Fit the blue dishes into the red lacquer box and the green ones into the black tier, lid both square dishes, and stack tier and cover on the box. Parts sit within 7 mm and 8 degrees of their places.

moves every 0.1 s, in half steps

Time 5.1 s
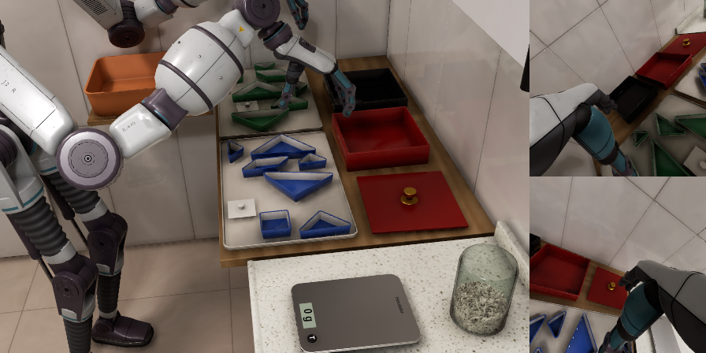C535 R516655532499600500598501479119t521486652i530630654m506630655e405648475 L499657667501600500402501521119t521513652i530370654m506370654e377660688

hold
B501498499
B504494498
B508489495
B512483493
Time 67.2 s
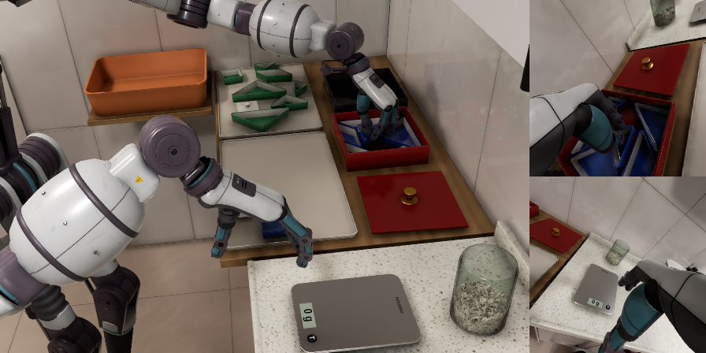C535 R485665425500600500599500490119t521486652i530630654m506630655e363654380 L559703576496600503418495556000t521453652i534435655m509433653e439630638

L498534500
L498524498
L500512500
hold
hold
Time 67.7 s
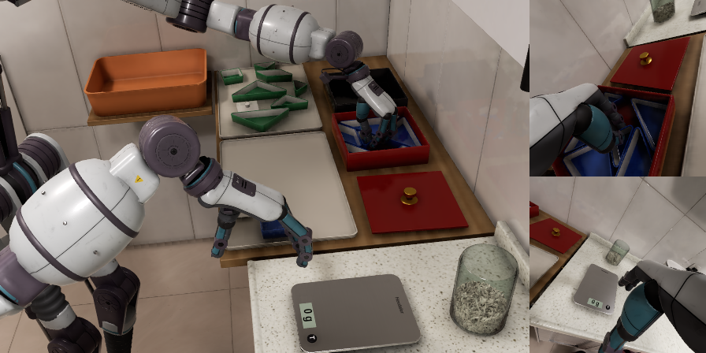C535 R485665425500600500599500490119t521486652i530630654m506630655e363654380 L558707576496600503418495556000t521453652i534435655m509433653e438633636

hold
Lt501494498i499504499m500502499
Lt500501500i500501500m500501500
Li500499500m500499500
hold
Lt501500500i500498500m500499500
Lt500501500m500498500
Lt500505500i500495500m500494500
Lt500507500i500491500m500494500
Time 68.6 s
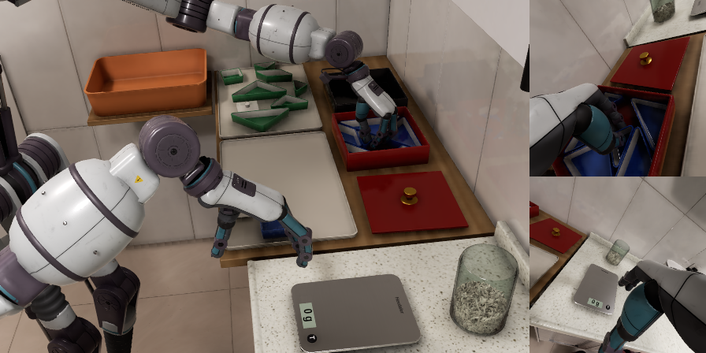C535 R485665425500600500599500490119t521486652i530630654m506630655e363654380 L558707576496600503418495556005t521456653i534432655m509429654e438633636

Lt500505501i500492500
Lt500502501m500497501
L500492500t500499500m500498501
L500480500m500498501
L500462500m500499500
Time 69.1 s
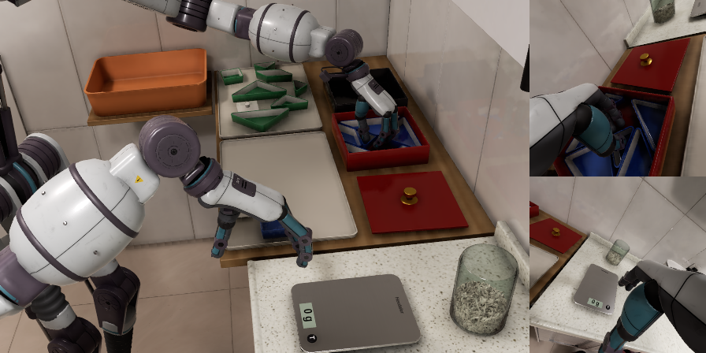C535 R485665425500600500599500490119t521486652i530630654m506630655e363654380 L558706576496600503418495556016t521460653i534424655m509424654e438632637

L500446500
L500442500m500501500
L500452500
L502470500
hold
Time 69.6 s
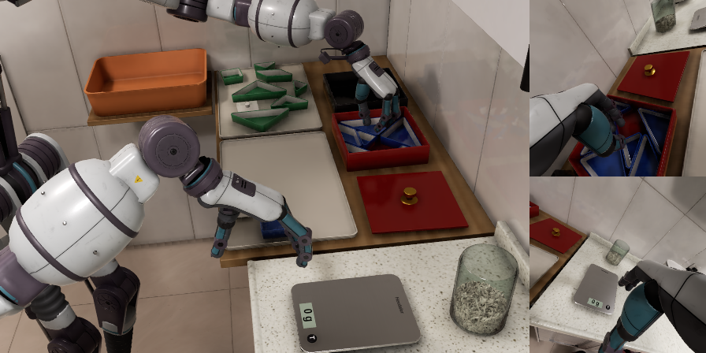C535 R485665425500600500599500490119t521486652i530630654m506630655e363654380 L558693576496600503417495556015t521459653i534424655m509424655e439627640

L500498500
hold
hold
L492500491500498500500t500504500i500497500m500496500
L482500477500494500500t500508500i500493500m500493500
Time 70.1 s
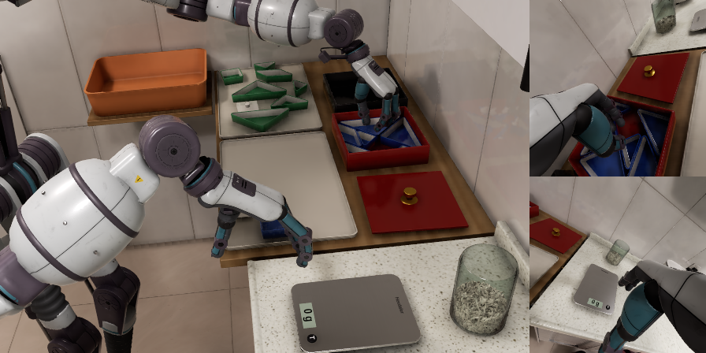C535 R485665425500600500599500490119t521486652i530630654m506630655e363654380 L557693574496600503417495555018t521461653i534423655m509423655e439627640

L464500456500490500500t500510500i500490500m500490500
L448500436500486498500t500511500i500489500m500489500
L433500421500480498500t500511500i500489500m500489500
L425500410500478498500t500512500i500489500m500489500
L424500404500478498500t500512500i500489500m500489500
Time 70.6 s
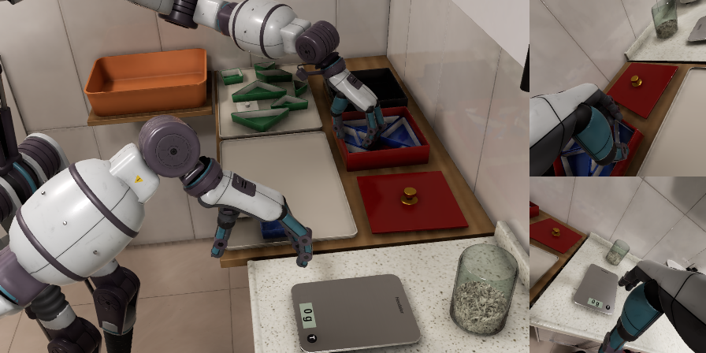C535 R485665425500600500599500490119t521486652i530630654m506630655e363654380 L541693556497600502409497541052t521478653i534406655m509406655e432631641

L424500404500478498500t500512500i500489500m500489500
L424500404500478498500t500511500i500489500m500489500
L422500404500478500500t501511500i500489500m500489500
L422500404500476500500
L422500404500476498500
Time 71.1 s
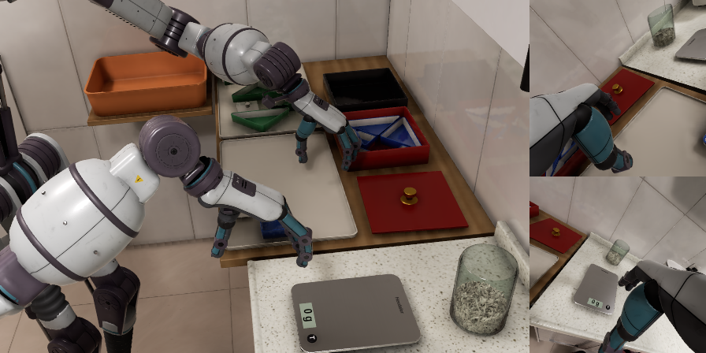C535 R485665425500600500599500490119t521486652i530630654m506630655e363654380 L522693534498600500403498523082t521493653i534391655m509391655e426647631

L421506402500478498500
L421512402502478500500
L422518404502478500500e482566412
L424522404502478500500e480562410
L430522413502480500500e478556412
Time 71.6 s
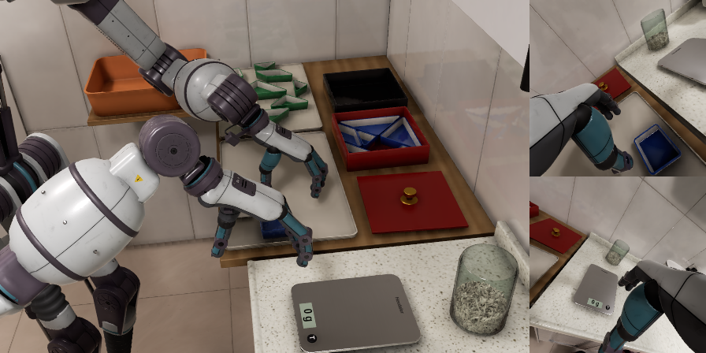C535 R485665425500600500599500490119t521486652i530630654m506630655e363653380 L499696507500600499400500500084t522494653i534390655m509390655e420665610

L438524424502484500500e478548421
L456518447502488500500
L474512468
L489508486500498500500
hold
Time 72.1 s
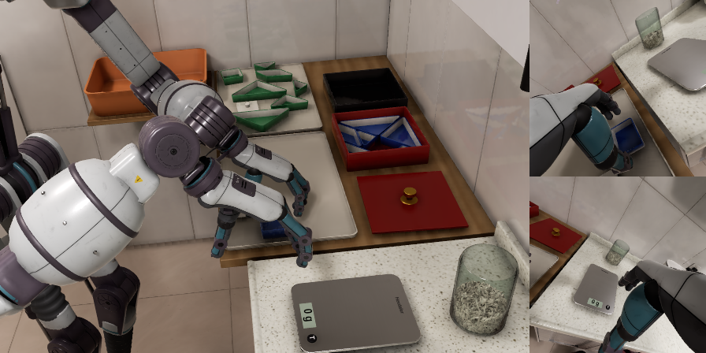C535 R485665425500600500599500490119t521486652i530630654m506630655e363653380 L491700497501600500400501492084t522494653i534390655m509390655e415673597

L500500500
hold
L500502500t500496500i500501500m500502500
L500520500500498502500t500493500i500504500m500505500
L500536500
L500536498t499494500i500504500m500505500
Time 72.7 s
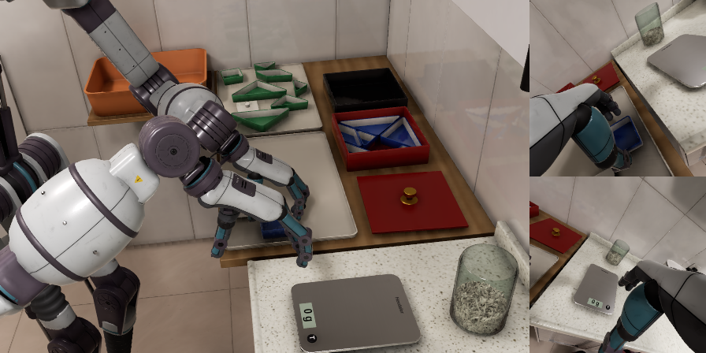C535 R485665425500600500599500490119t521486652i530630654m506630655e363653380 L491702497500600500400500491077t522490653i534392655m509393655e414673597

L500524500t499495500i500504500m500505500
L500510500i500504500m500505500
L500504500t500496500i500504500m500505500
Lt500501500i500504500m500500499
Li500505500m500499500
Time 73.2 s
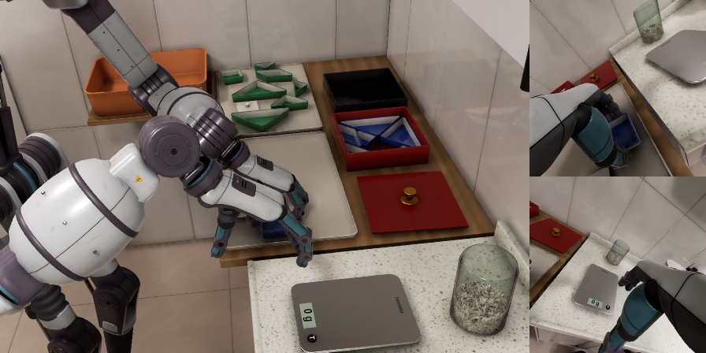C535 R485665425500600500599500490119t521486652i530630654m506630655e363653380 L491707497500600500400500491066t521485653i534398655m509398655e413674597

L500498500t500499500i500500499m500501500
L500494500t501494500i500501500m500504500
L502478502t501488499i500502499m500506499
L505460505500498500500t501487499i499505500m500506499e518494499
L520440519500492500500e527490501
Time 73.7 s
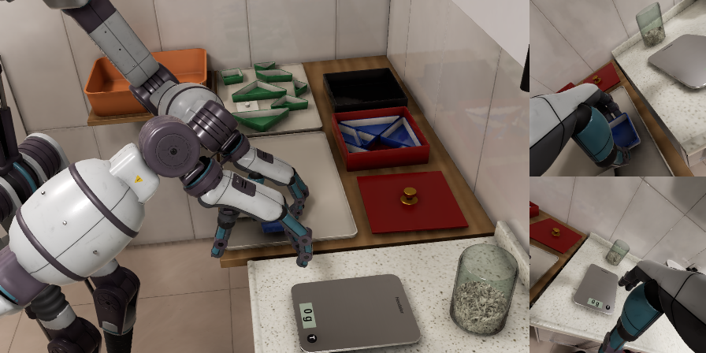C535 R485665425500600500599500490119t521486652i530630654m506630655e363653380 L491701498500600500400500490064t522483653i534399654m509399654e414673597

L537432536500488500500t500488499i499506500m500507499
L559446558500482500500
L574470574502476500500i500506500
L587488586502472500500e526482518
L589494590500472500500e526482518
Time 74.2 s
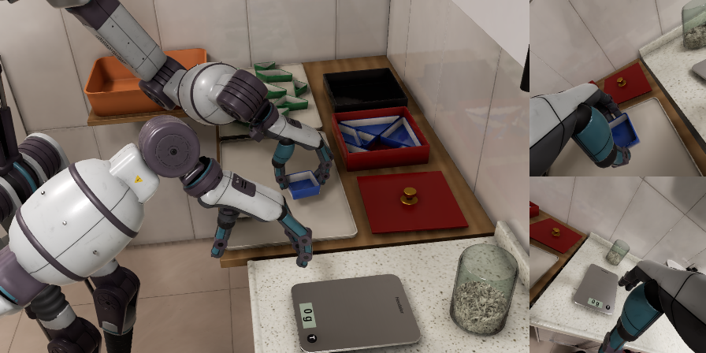C535 R485665425500600500599500490119t521486652i530630654m506630655e363653380 L510691515500600500404500471064t521483653i534399655m509399654e421670599

L592500591500472500500e525482516
L590502592502472500500e526484510
L592498591502470498500e529484505
L590500592502470498500e531484503
L592500591502472498500e535482500
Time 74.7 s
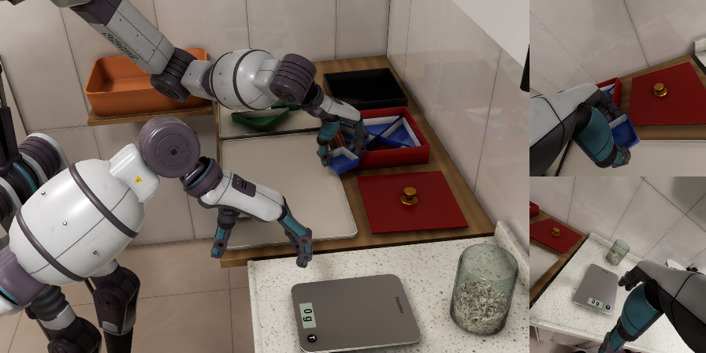C535 R485665425500600500599500490119t521486652i530630654m506630655e363654380 L534691539500600499415500447064t521484653i534399655m509399654e428665602

L592498591502472498500e538480495
L592498591502470498500e541478493
L587500590502472500500e543478490
L582500583502474498500e543478490
L569500569502478498500
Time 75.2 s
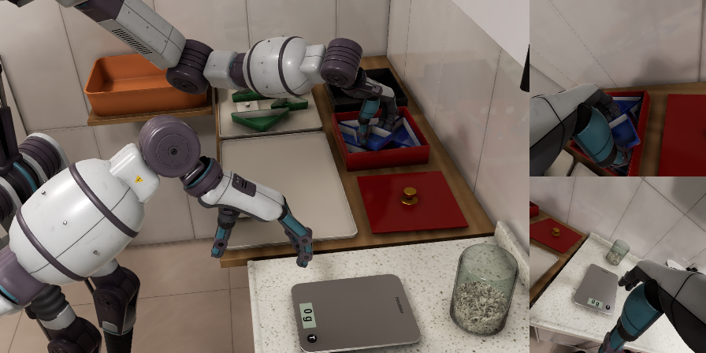C535 R485665425500600500599500490119t521486652i530630654m506630655e363653380 L558691561500600499431499427064t521484653i534399655m509399654e439660599

L550500550502484498500
L532498529502490498500
L515500514
hold
hold
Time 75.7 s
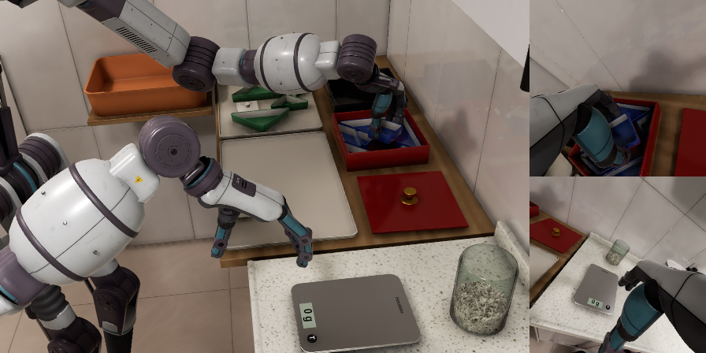C535 R485665425500600500599500490119t521486652i530630654m506630655e363653380 L564691567500600500436500423064t521484653i534399655m509399654e444657598

hold
hold
L496508501
L494518501500502498500
L494530501
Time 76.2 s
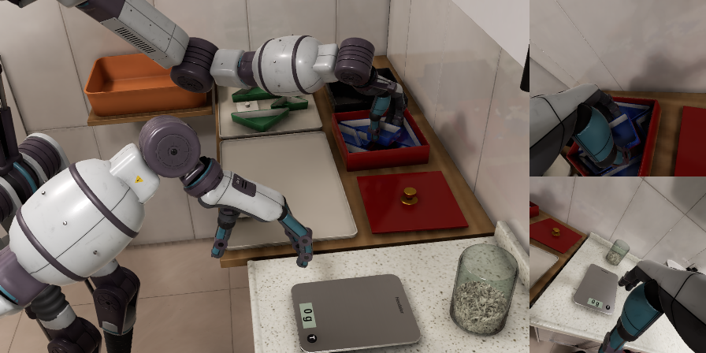C535 R485665425500600500599500490119t521486652i530630654m506630655e363653380 L563694567501600500435501424064t521484653i534399655m509399654e442658598

L498538502498500498500
L500538500
L500534500
L500526500
L498518500
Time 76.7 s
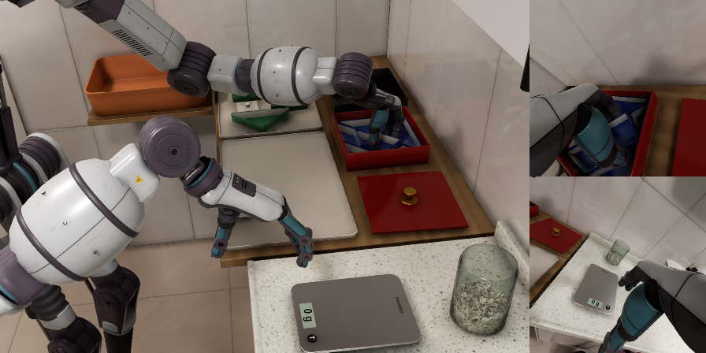C535 R485665425500600500599500490119t521486652i530630654m506630655e363653380 L563702567501600499435500424064t521484653i534399655m509399654e440660597

L498508500
hold
hold
hold
Lt500491499i500504499m500505499
Lt500497500i500501500m500502500
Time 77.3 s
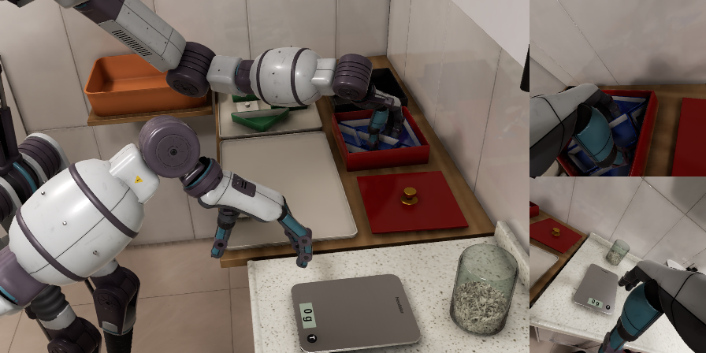C535 R485665425500600500599500490119t521486652i530630654m506630655e363653380 L563703567502600499435501424064t521484653i534400654m509399654e440660597

Lt500501500i500499500m500499500
L500504500
Li500499500m500498500
Lt500501500i500498500
Lt500502500i500496500m500496501
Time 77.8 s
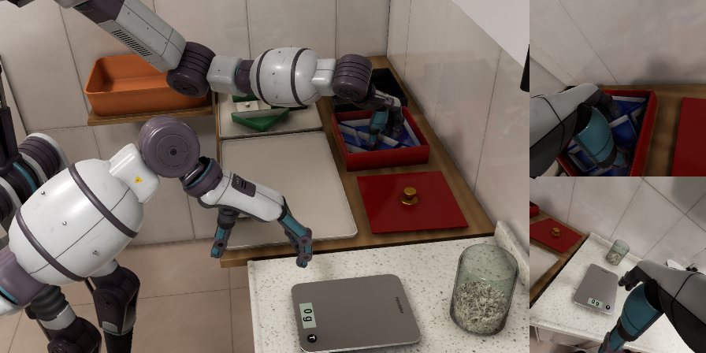C535 R485665425500600500599500490119t521486652i530630654m506630655e363653380 L563703567502600499435501424067t521486653i534398655m509399654e440660597

Lt500506500i500495500m500492501
Lt500505500i500497500m500491501
Lt500503500m500491501
L500498500m500499500
L500482500m500502500
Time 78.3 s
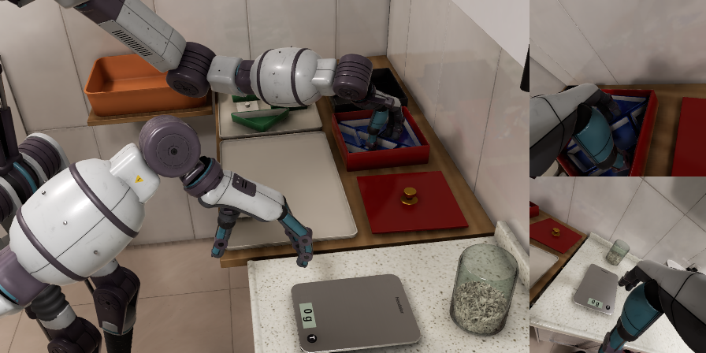C535 R485665425500600500599500490119t521486652i530630654m506630655e363653380 L563703567502600499435500424079t521491653i534394655m509390655e440660597

L500466500m500503500e508488511
L500458500m500502500
L500460500
L500476500
hold
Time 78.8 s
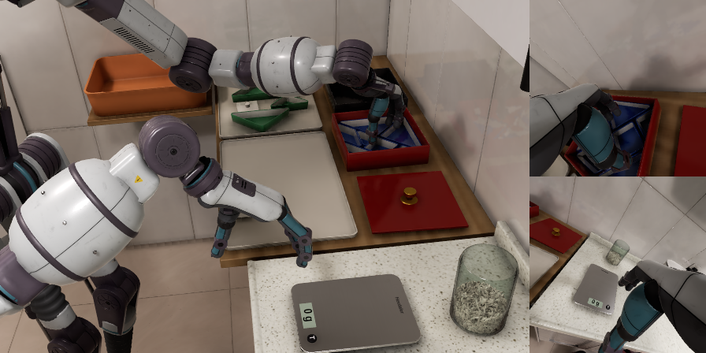C535 R485665425500600500599500490119t521486652i530630654m506630655e363653380 L563694567502600499435500424077t521491653i534394655m509393655e441658599

hold
hold
hold
Lt500502501i498496501m499507498
Lt501509501i495488501m498527488
Lt500517500i492486500m498543466
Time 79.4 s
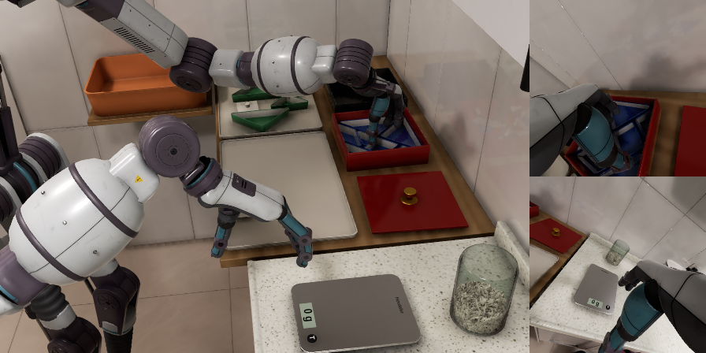C535 R485665425500600500599500490119t521486652i530630654m506630655e363653380 L563694567502600499435500424078t521497654i531385656m508411647e442658599

Lt501517499i493483498m500543452
Lt500514498i492488497m501525454
Li495493498
hold
Lm500500496
